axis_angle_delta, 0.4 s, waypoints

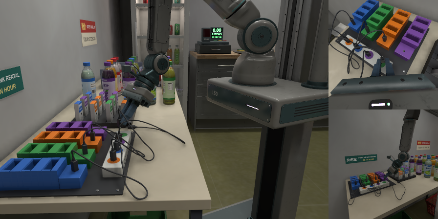R 529 -67 81, 62 18 -76, 27 -96 0, 12. Base. Camera 706 686 357, -38 -87 -30, -92 40 0

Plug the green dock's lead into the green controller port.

position: -0.2 0.9 -0.2; rotation: 0.02 -0.77 -0.64 0.1; gripper: 0.0
base: 0.0 0.0 0.0
